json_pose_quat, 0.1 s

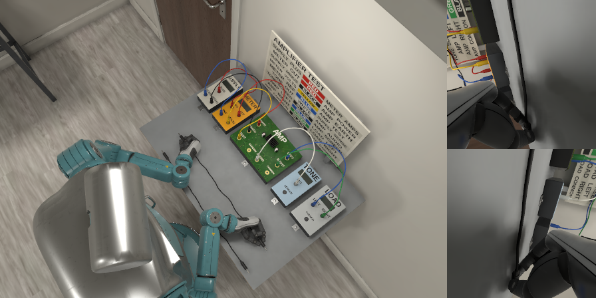R 384 -200 11, 1 -85 -53, 100 1 0, 0, tips 15 37 123, 16 59 125, 6 44 63. L 380 301 11, 0 85 -53, -100 0 0, 0, tips 15 -37 124, 16 -58 126, 6 -44 69. Base. Camera 183 -246 1348, 21 29 -93, 81 -59 0
{"right": {"position": [0.384, -0.200, 0.011], "rotation": [0.343, 0.614, 0.624, -0.340], "gripper": 0.000, "thumb": [0.015, 0.037, 0.123], "index": [0.016, 0.059, 0.125], "middle": [0.006, 0.044, 0.063]}, "left": {"position": [0.380, 0.301, 0.011], "rotation": [0.343, -0.620, 0.617, 0.342], "gripper": 0.000, "thumb": [0.015, -0.037, 0.124], "index": [0.016, -0.058, 0.126], "middle": [0.006, -0.044, 0.069]}, "base": [0.000, 0.000, 0.000]}

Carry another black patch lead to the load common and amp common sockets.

{"right": {"position": [0.384, -0.199, 0.009], "rotation": [0.342, 0.614, 0.625, -0.341], "thumb": [0.016, 0.045, 0.120], "index": [0.017, 0.048, 0.121]}, "left": {"position": [0.379, 0.301, 0.009], "rotation": [0.340, -0.620, 0.618, 0.343], "thumb": [0.016, -0.049, 0.120], "index": [0.018, -0.045, 0.121], "middle": [0.006, -0.044, 0.067]}}
